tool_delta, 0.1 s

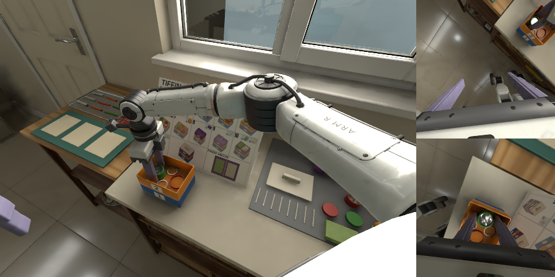R -170 510 373, 0 100 0, 17 0 99, 53. L -348 290 83, 0 100 0, 91 0 41, 128. Base. Head -24 44. Camera 585, 0 70 72, 100 0 0

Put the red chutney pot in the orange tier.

R500500495500500500500 L500500500 B500500500 E501500
